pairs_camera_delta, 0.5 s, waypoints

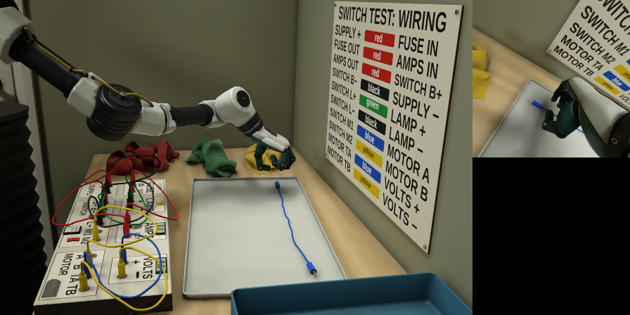R 103 40 1317, 2 93 35, 100 -3 2, 10, tips 17 29 107, 17 65 108, 6 43 74, -10 40 66, -22 39 60. Base. Camera 503, 0 -95 -31

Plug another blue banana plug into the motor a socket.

position x=+11 y=+11 z=-1 rotation rx=+2.0 ry=+2.4 rz=+2.4 grip=+1 thumb thumb_x=+0 thumb_y=+0 thumb_z=+0 index index_x=+0 index_y=+0 index_z=+0 middle middle_x=+0 middle_y=+0 middle_z=+0 ring ring_x=+0 ring_y=+0 ring_z=+0 little little_x=+0 little_y=+0 little_z=-1 | base forward=+0 left=+0 turn_left=+0.0
